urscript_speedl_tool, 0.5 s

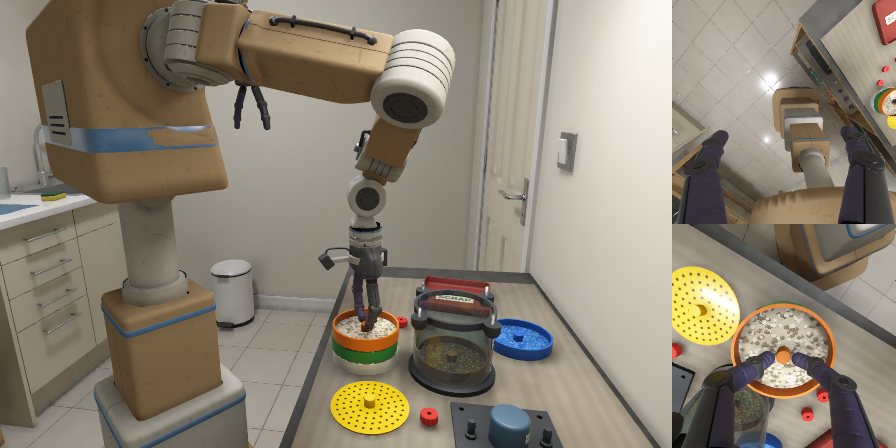R 49 374 718, 0 100 0, -29 0 96, 19, tips 0 -19 146, 0 16 146. L -221 24 1124, 0 100 0, 67 0 -75, 126, tips 0 75 146, 0 -74 147. Base. Camera 467, 0 25 97, 100 2 0

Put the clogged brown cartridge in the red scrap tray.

speedl(in_tool([-0.066, -0.045, -0.117, -0.01, -0.01, 0.40]), a=5) # right
rq_move(196) # right
set_thumb([0.000, -0.003, 0.000]) # right
set_index([0.000, 0.008, 0.000]) # right
speedl(in_tool([0.000, 0.000, 0.000, 0.00, 0.00, 0.00]), a=5) # left
rq_move(0) # left
set_thumb([0.000, 0.000, 0.000]) # left
set_index([0.000, 0.000, 0.000]) # left
set_base([0.000, 0.000, 0.000])
